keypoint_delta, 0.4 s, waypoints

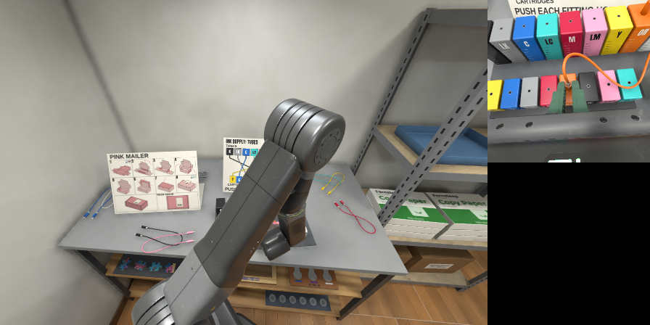R 75 699 450, -5 71 71, 100 0 7, 10. Base. Head -38 39. Camera 791, 0 62 78, 100 0 0

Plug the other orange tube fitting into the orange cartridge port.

R499501503509501502490501500 B500500500
